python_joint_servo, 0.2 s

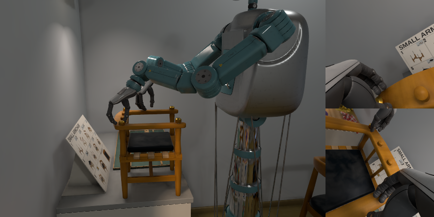R joints 41 28 -45 98 42 -83 15, 465 -141 1106, -19 -9 -98, 85 49 -21, 29, tips 15 25 125, 24 69 126, 6 69 125. L joints 49 3 -46 66 2 -84 63, 587 101 1103, 0 0 -100, -91 -41 0, 27, tips 15 -26 124, 24 -68 125, 6 -68 125. Torso joints 551. Base. Camera 494 1166 1387, -8 -97 -22, -100 8 -1
right.servo_j([0.715, 0.494, -0.788, 1.709, 0.736, -1.446, 0.270])
right.gripper.move(0.029)
right.move_thumb(0.015, 0.025, 0.125)
right.move_index(0.024, 0.069, 0.126)
right.move_middle(0.006, 0.069, 0.125)
left.servo_j([0.862, 0.058, -0.800, 1.157, 0.038, -1.470, 1.097])
left.gripper.move(0.027)
left.move_thumb(0.015, -0.026, 0.124)
left.move_index(0.024, -0.068, 0.125)
left.move_middle(0.006, -0.068, 0.125)
torso.move(0.551)
base.move(0.000, 0.000, 0.000)

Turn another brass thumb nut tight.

right.servo_j([0.709, 0.485, -0.804, 1.677, 0.730, -1.446, 0.262])
right.gripper.move(0.037)
right.move_thumb(0.015, 0.025, 0.124)
right.move_index(0.026, 0.087, 0.127)
left.servo_j([0.837, 0.120, -0.777, 1.221, 0.058, -1.473, 1.069])
left.move_thumb(0.014, -0.026, 0.124)
